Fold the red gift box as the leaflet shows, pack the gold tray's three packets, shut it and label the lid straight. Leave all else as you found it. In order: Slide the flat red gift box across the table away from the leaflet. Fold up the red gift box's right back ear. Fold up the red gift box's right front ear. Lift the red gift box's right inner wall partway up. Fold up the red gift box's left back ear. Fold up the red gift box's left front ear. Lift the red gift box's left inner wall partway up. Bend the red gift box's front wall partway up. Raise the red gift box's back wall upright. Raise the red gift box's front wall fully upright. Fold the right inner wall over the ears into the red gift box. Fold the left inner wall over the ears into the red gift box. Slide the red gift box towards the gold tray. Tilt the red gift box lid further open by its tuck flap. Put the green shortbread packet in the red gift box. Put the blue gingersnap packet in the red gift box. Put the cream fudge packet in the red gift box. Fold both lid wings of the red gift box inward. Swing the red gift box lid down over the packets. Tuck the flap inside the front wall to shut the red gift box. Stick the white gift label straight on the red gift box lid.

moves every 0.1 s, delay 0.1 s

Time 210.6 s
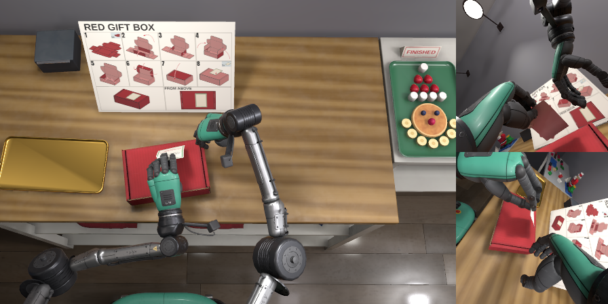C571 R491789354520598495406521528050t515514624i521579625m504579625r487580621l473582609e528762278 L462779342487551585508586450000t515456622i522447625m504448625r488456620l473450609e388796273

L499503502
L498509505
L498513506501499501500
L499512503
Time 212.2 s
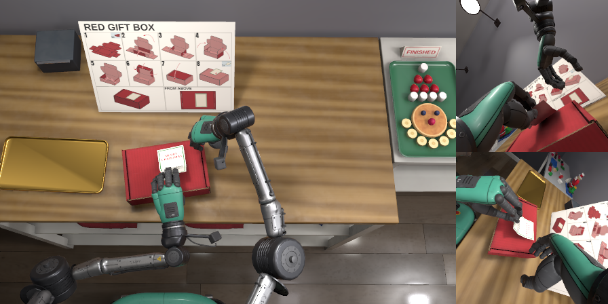C571 R486790353520598495406521528050t515514624i521579625m504579625r487580621l473582609e528764278 L462795337487554583508584447000t515457622i521447625m505448625r488456620l473450609e387802269

R478505495 L501510495
R468508495 L500505498499500500500
R461510495499500500500
R460510495
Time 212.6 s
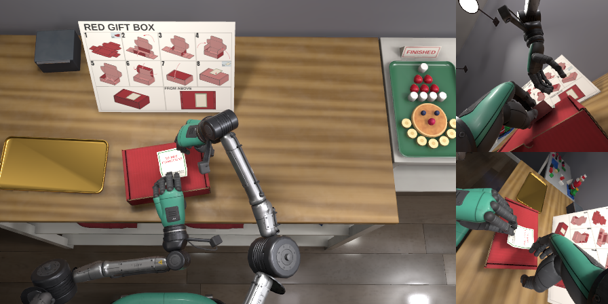C571 R476793351520598495406521528050t515514624i521579625m504579625r487580621l473582609e525766279 L463798335487554583508584446000t515457622i521447625m504448625r488456620l473450609e387803267

R468510496
R482512497 L500499499
R494514498
R499515499
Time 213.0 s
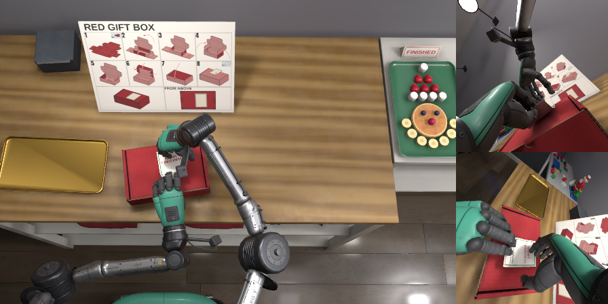C571 R465798350520598494406521528050t515514624i521579625m504579625r487580621l473582609e520769280 L462798335487555583508584446000t515457622i521447625m504448625r488456620l473450609e387803267

R500515500
R500515500
R500511500
R501508500
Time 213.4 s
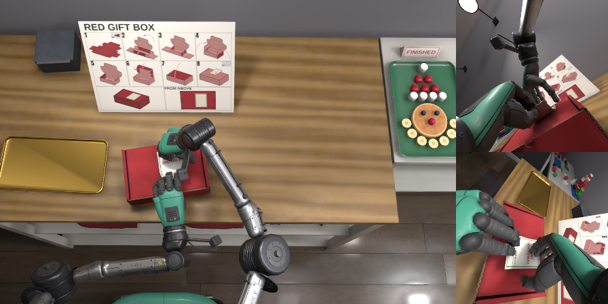C571 R465803350519598494406520528049t515514624i521578625m504579625r487580621l473582609e520771279 L462798335487554583508584446000t515457622i521448625m504448625r488456620l473450609e387803267

hold
hold
Ri500503501m500502501
hold
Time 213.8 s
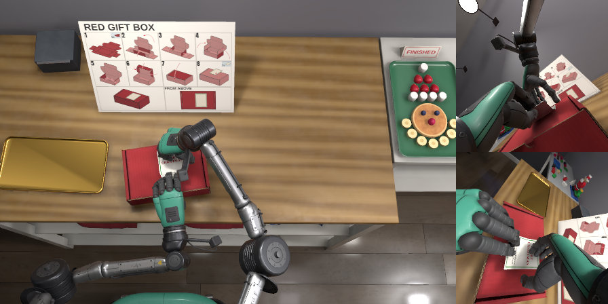C571 R464803350518598495406519528048t515514624i521577625m504578625r487580621l473582609e520772279 L462798335487554583508584446000t515457623i521448625m504448625r488456620l473450609e387803267

Ri500504501 L500500502
Rm500503501
Ri500505501
hold
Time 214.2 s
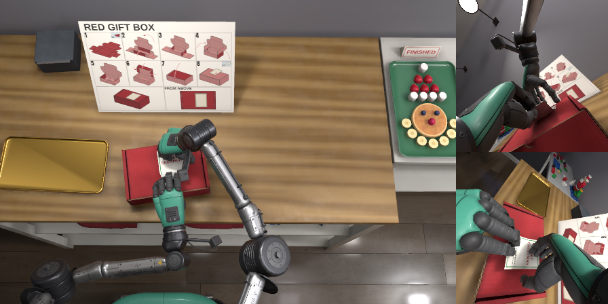C571 R465803350518598495406519528049t515514624i521578625m504578625r487580621l473582609e520772279 L462798335487554583508584446000t515457623i521448625m504448625r488456620l473450609e387803267

hold
Ri500505501m500503501 Lt502485494i499513494m500509495
L500501502500499500500t501500500i500501500m500501500
Ri500506500 L501501499t500501500i499499500m500499500r500499500l500499500
L501501495t500501500i499498500m501498500r500498500l500498500
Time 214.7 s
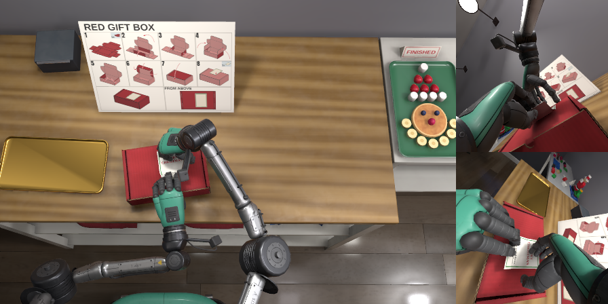C571 R465803350518598495406519528049t515514624i521578626m504579625r487580621l473582609e520772279 L462798335486554583508584446000t515458623i522448625m504448625r488456620l473450609e387803267

L502500492t500502499i500498499m500498499r500497500l500497500
Ri499507500 L502500492t500502499i500498499m500498499r500496500l500496500
Ri499507501m499504501 L502499494t499509500i500491500m500491500r500487501l499489500
Lt499511501i500490501m500490501r499482502l499488500
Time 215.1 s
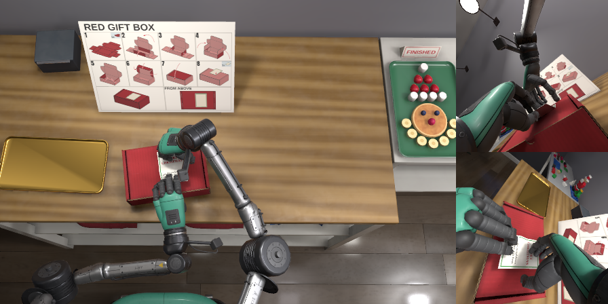C571 R465803350518598494406519527049t515514624i521578625m504578625r487580621l473582609e521772279 L463798333486554583509584446002t515463623i521445624m504445625r488453620l473447609e387804266

Ri499508501 Lt499511501r500486501l500491500
Lt499508500m500496500r500492500l501493500
Rm500504501 L501499498
R501508501500501498500i499508500 Ll500497500
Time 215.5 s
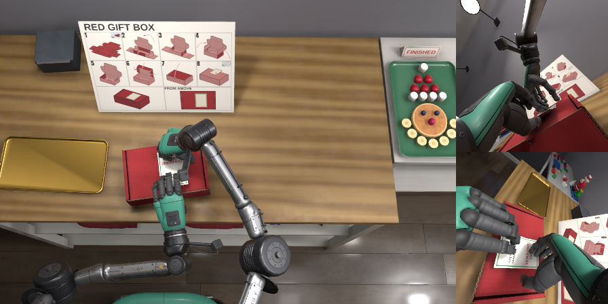C571 R465803350518598494406519527049t515514624i521578625m504579625r487580621l473582609e521772279 L463798332486554583509584447024t515475624i521436625m504435626r488435622l473435609e387804266

hold
Ri499508500 L501500498t500497500
L501501498t500495500
L501501498
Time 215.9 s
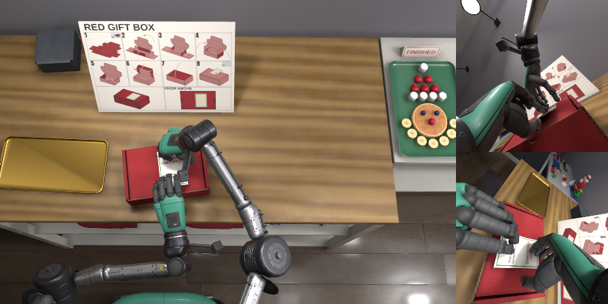C571 R465803350518598495406519528051t515514624i521579625m504580625r487580621l473582609e521772279 L463798331486554583508584447027t515477624i521435625m504434625r488434621l473432609e387804266

L501500497
L500500497
L500501497
L500501499
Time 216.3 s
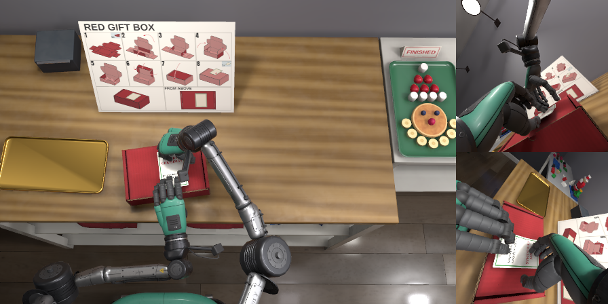C571 R465803350518598495406519528050t515514624i521579625m504580625r487580621l473582609e521772279 L463798329486554583508584446022t515472624i521435625m504434625r488434621l473432609e388804265

Rm501502501
Ri499508501m501502502
hold
hold
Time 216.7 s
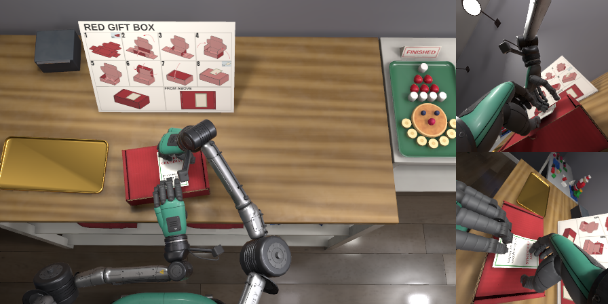C571 R465803350518598495406519528050t515514624i521579625m504580625r487580621l473582609e521772279 L463798329486554583508584446022t515472624i521435625m504434625r488434621l473432609e388805265

hold
hold
Rm500502500 L500501502
hold
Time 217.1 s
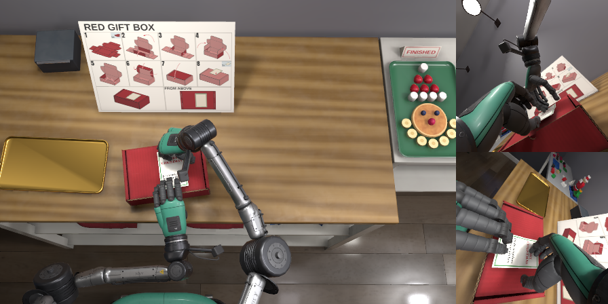C571 R465802350518598495406519528051t515514624i521580626m504580626r487580621l473582609e521772279 L463798329486554583508584446022t515472624i521435625m504434625r488434621l473432609e388805265

Ri499507500
hold
Ri500507500
R501505500499501498500m500501500 L499499498500501499500t500504500i500495500m500496500r500496500l500496500
